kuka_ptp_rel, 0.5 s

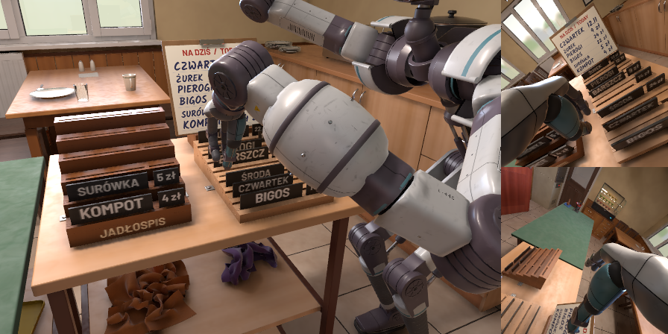R joints 148 44 -63 94 80 -107 46, 723 -221 511, 0 0 -100, 100 0 0, 119, tips 21 -14 152, 30 130 154, 6 130 155. L joints 97 43 -43 103 98 -81 -31, 718 107 135, 2 -13 -99, -12 98 -13, 15, tips 21 -40 153, 34 -75 155, 9 -75 155. Torso joints 299. Base. Camera 889 829 454, -28 -86 -42, -95 30 1

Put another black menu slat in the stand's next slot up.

R: PTP_REL {A1 0.00, A2 -0.03, A3 -0.01, A4 -0.10, A5 -0.02, A6 0.01, A7 -0.06}
L: PTP_REL {A1 -8.96, A2 9.73, A3 4.08, A4 15.95, A5 1.67, A6 5.30, A7 4.37}
L: GRIP(15.1)
